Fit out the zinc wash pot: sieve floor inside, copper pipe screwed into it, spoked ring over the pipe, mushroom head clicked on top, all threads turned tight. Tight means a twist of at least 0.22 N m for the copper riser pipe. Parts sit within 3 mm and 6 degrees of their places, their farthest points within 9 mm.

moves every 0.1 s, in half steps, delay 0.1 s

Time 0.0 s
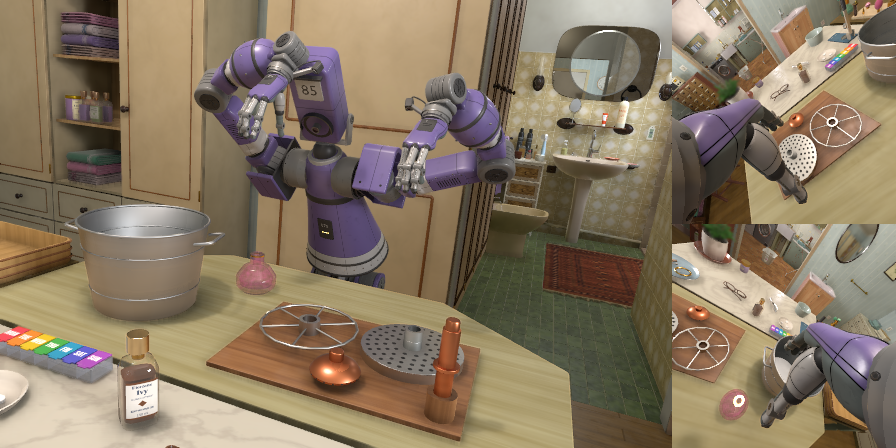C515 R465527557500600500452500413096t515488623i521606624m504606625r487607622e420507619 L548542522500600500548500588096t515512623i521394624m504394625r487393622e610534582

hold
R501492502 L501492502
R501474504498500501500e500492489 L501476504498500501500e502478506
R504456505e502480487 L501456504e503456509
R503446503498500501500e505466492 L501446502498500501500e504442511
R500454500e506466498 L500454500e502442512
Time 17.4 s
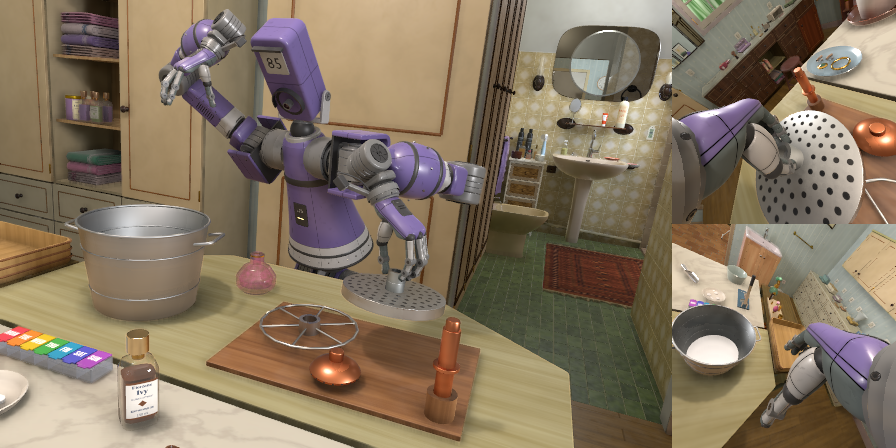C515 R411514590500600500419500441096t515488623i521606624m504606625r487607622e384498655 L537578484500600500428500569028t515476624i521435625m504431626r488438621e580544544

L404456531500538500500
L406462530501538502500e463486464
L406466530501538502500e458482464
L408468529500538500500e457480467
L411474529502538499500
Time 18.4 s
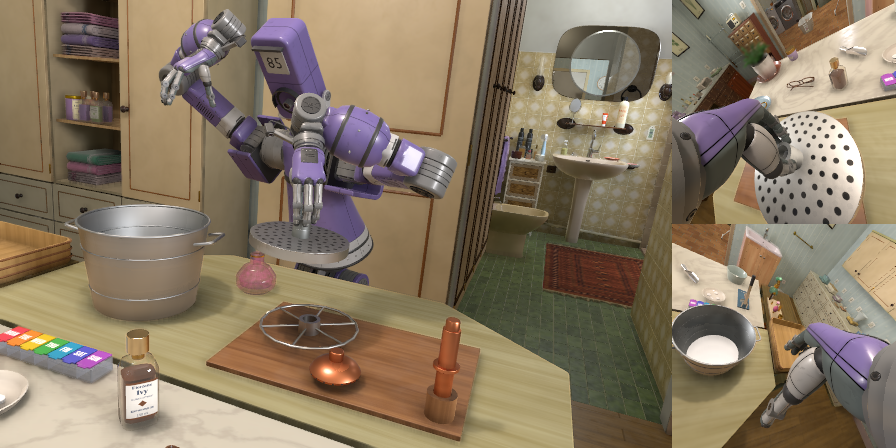C515 R411514590500600500419500441096t515488623i521606624m504606625r487607622e384498655 L488560500500600500489500599027t515476624i521435625m504432626r488438621e556537526

L411480529501538502500e445478481
L412482528500538500500e446480483
L414484527500538500500
L412486528501538502500
L412486528501538502500
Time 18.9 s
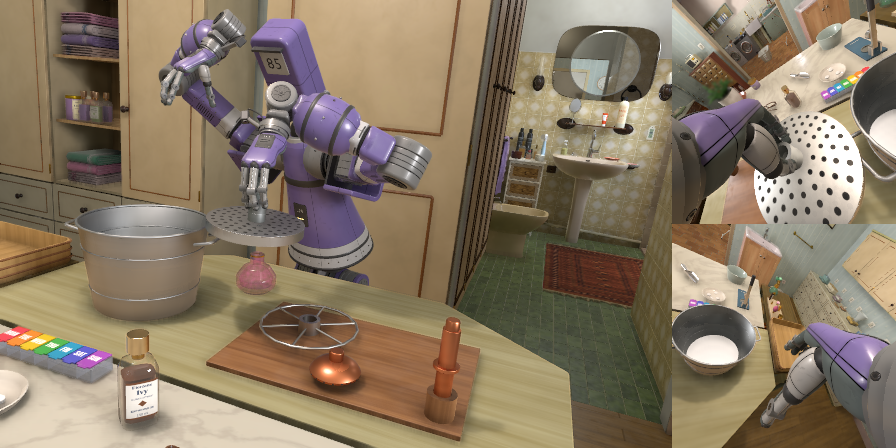C515 R411514590500600500419500441096t515488623i521606624m504606625r487607622e384499655 L464556507501600500524500597027t515476624i521435625m504432626r488438621e541533521

L411488529500538500500
L409490530498538501500
L406490530499538503500e436488498
L406492530501538502500
L408494529501538502500
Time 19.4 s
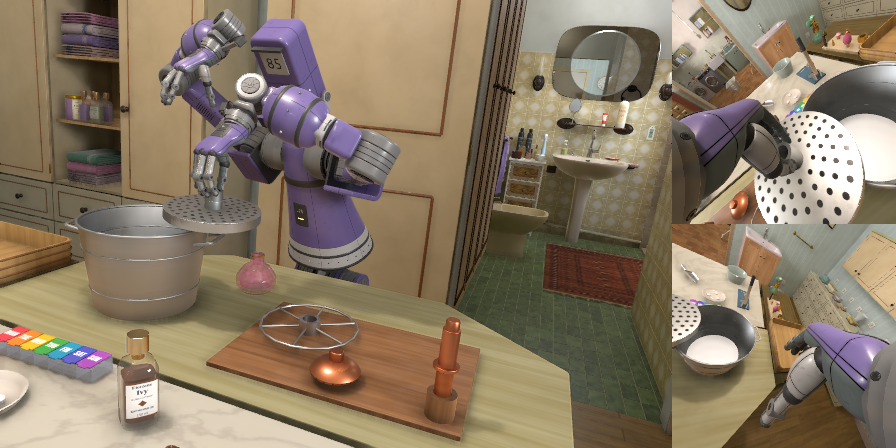C515 R411514590500600500419500441096t515488623i521606624m504606625r487607622e384498655 L440553515500600500556500583027t515476624i521435625m504432626r488439621e524530519

L404500531500538500500
L403502532498536501500
L407508531499532503500
L414514527501526502500
L438520520501516502500e453504511
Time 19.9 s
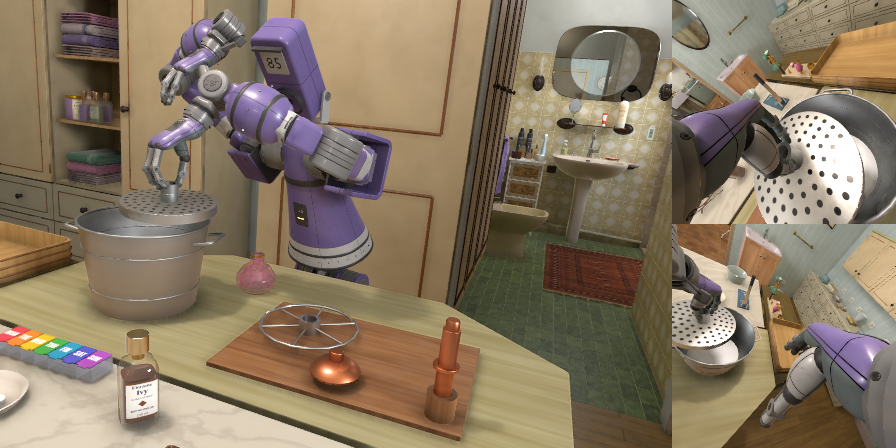C515 R411514590500600500419500441096t515488623i521606624m504606625r487607622e384498655 L415554523501600500580500560027t515476624i521435625m504432626r488439621e504531521

L459522513
L481518507498502501500
L492512502
L498506501
hold
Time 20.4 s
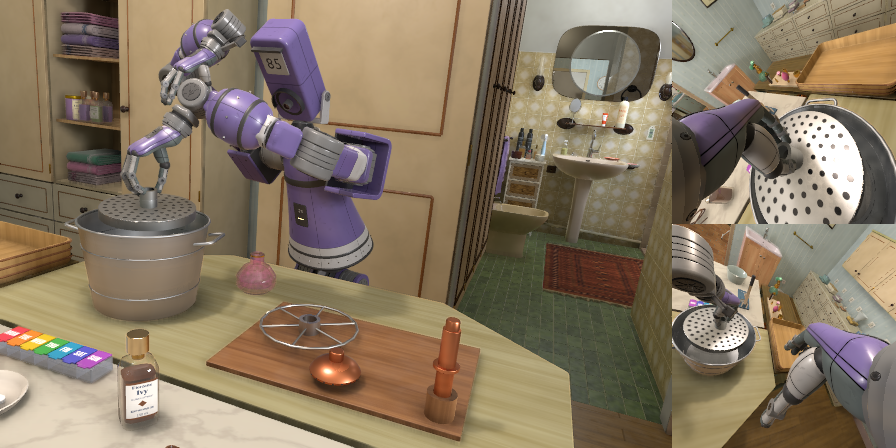C515 R411514590500600500419500441096t515488623i521606624m504606625r487607622e384498655 L405559526500600500584500554027t515476624i521435625m504432626r488439621e496532523

hold
hold
L498516501498500501500
L495538503497500502500
L493566504494500501500
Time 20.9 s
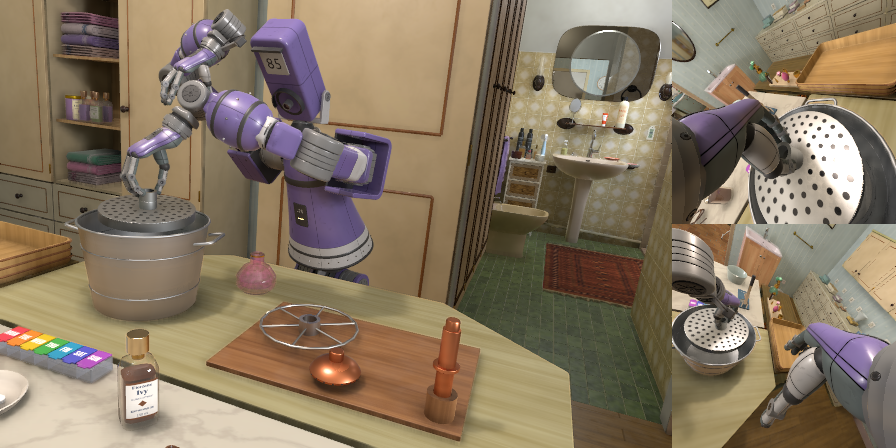C515 R411514590500600500419500441096t515488623i521606624m504606625r487607622e384498655 L405560527500600499584501554027t515476624i521435625m504432626r488439621e496533523

L493586504494500501500
L496604505e504550495
L498608501e507550496
L500606500e506550499
L501606502e504554500
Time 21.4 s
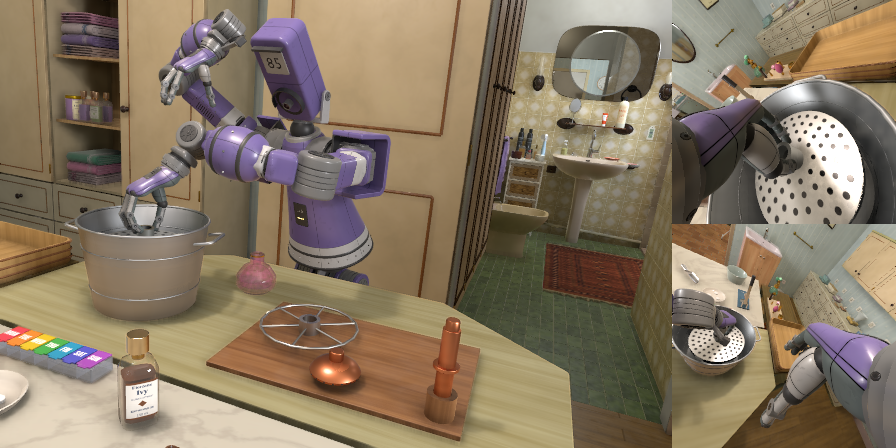C515 R411514590500600500419500441096t515488623i521606624m504606625r487607622e384498655 L403583527499600496584503554027t515476624i521435625m504432626r488439621e497544521

L500590500e503546501
L500574500
L500550500t500483496i499507498m501510496
L500536500
L500526500
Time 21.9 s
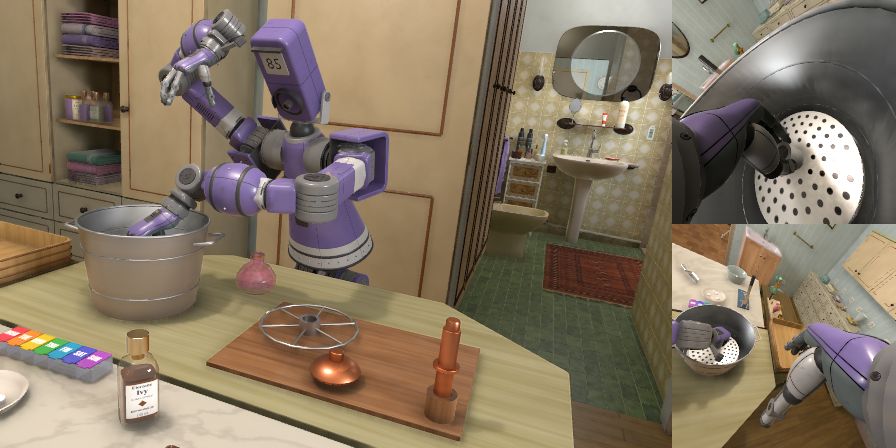C515 R411514590500600500419500441096t515488623i521606624m504606625r487607622e384498655 L403605527499600496584503554027t515476624i521435625m504432626r488439621e498556522

L501518502
L501510502
hold
hold
L499500498500500500500
hold
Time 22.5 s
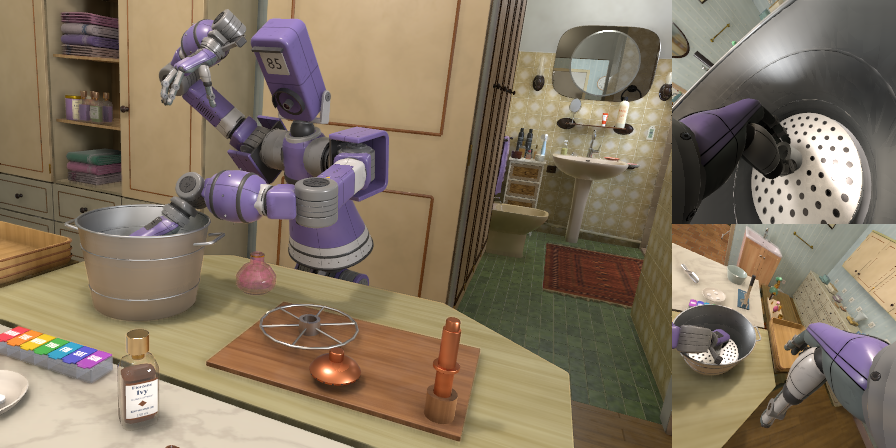C515 R411514591500600500419500441096t515488623i521606624m504606625r487607622e384498655 L403609527498600496584503554027t515476624i521435625m504432625r488439621e498558522

L500500500
hold
L500498500
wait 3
L500500500t501484496m500509497
L501506502500498500500t500492498i500503499m500504498
L503510501500496500500t500501500i500499500m501500500
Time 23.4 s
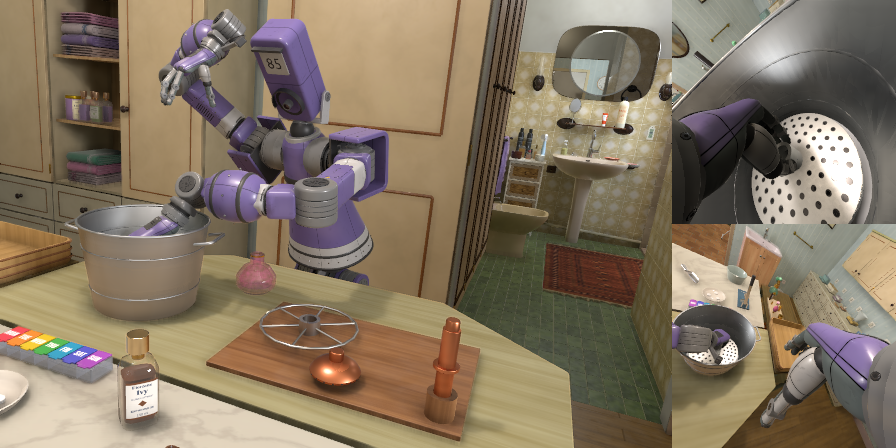C515 R411514590500600500419500441096t515488623i521606624m504606625r487607622e384498655 L403609527499600496584503554027t515476624i521435625m504432625r488439621e498558522

Lm500499500r500499500
L503508501499496498500t500502500i500498500m500499500r500498500
L503504501t500502500i500498500m500498500r500497500
L500496500t500503500i500497500m500497500r500496500
L500478500t500507500i500490500m500491500r500488500
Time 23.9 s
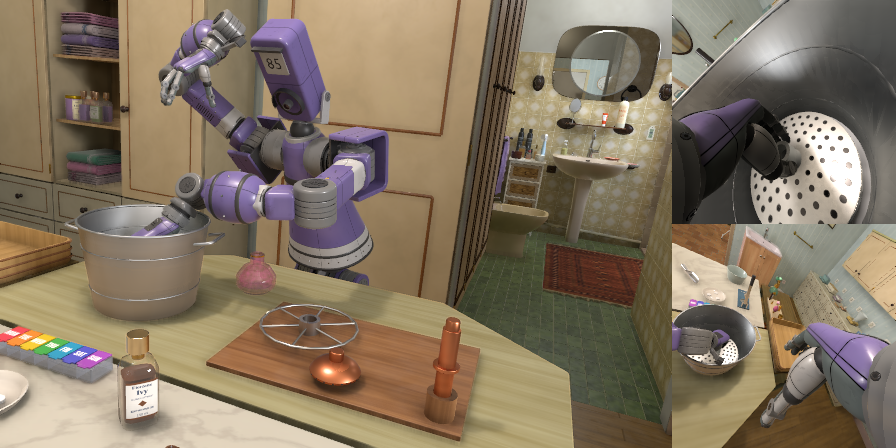C515 R411514590500600500419500441096t515488623i521606624m504606625r487607622e384499655 L403609527499600495583503556033t515479624i521432625m504429625r488436621e497559522

L500458500502500499500t500505500m500493500r500488500
L500430500504500500500r500489500
L501408497504500500500t501498500i500501500m500502500r500498500e500450496
L509396492503500498500i500502500e506442494
L521394485503500498500e517444493
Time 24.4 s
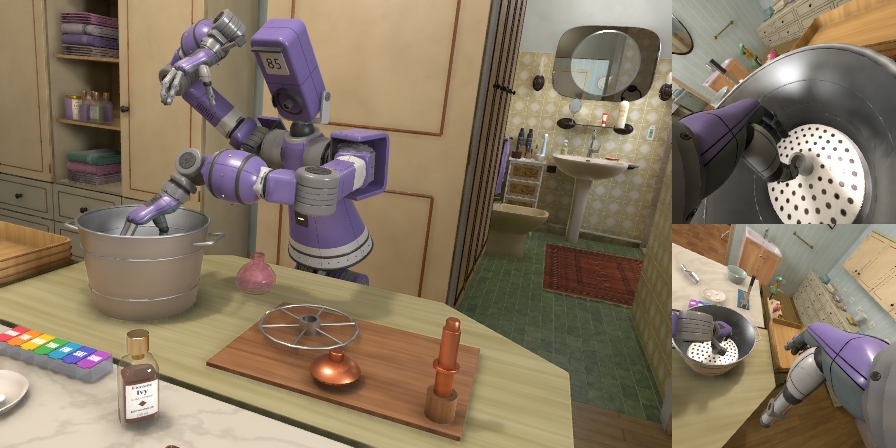C515 R411514590500600500419500441096t515488623i521606624m504606625r487607622e384498655 L404593527499600498583502556044t515483624i521424625m504423625r488424621e497552521

L543406475503496498500t500499500e536454490
L561414462502490499500e551458488
L575432454502486499500e567468488
L583446449502482499500
L589454446500478500500
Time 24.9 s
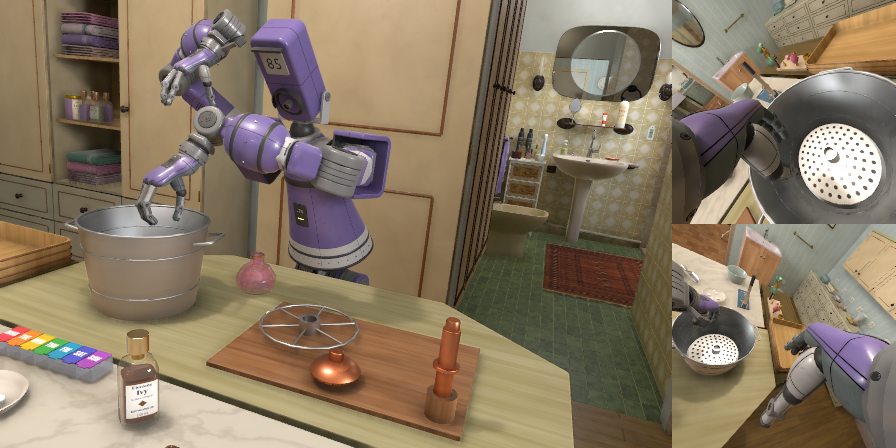C515 R411514590500600500419500441096t515488623i521606624m504606625r487607622e384499655 L418571518500600500578500562041t515482624i521425625m504425625r488425621e508540519

L592462444500476500500
L594470443500474500500
L593474441502474499500e575490505
L596478439501474497500
L597480441499474498500
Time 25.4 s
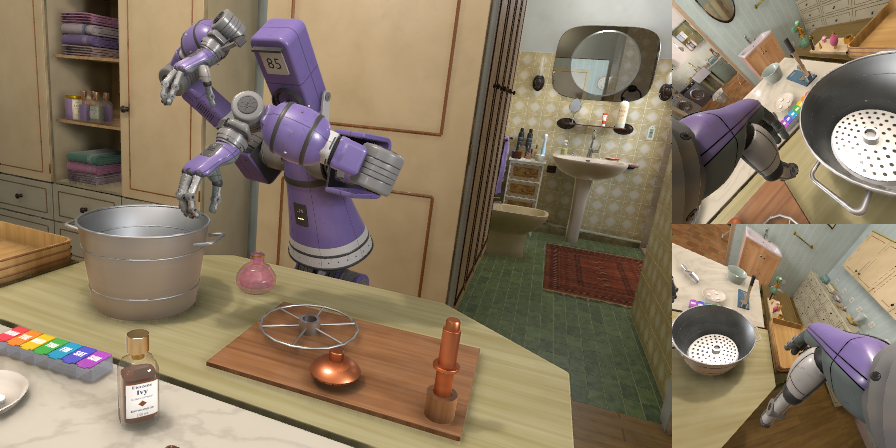C515 R411514590500600500419500441096t515488623i521606624m504606625r487607622e384498655 L443561503500600500562500579041t515482624i521425625m504425625r488425621e528537518

L594486443500474500500
L595488440500472500500
L596490439499472498500
L597492441499472498500e558500519
L596494442500472500500e557500522
